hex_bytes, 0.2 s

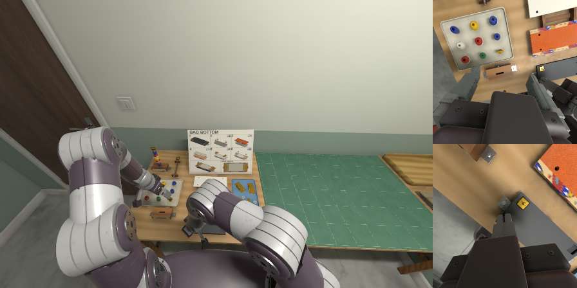R -127 852 284, -22 95 20, 65 -1 76, 3. L -272 695 396, 11 97 23, 90 -1 -43, 94. Base. Camera 886, 0 69 72, 100 0 0

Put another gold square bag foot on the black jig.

7FF7FE806800800800C8F800800800800800800000800800800
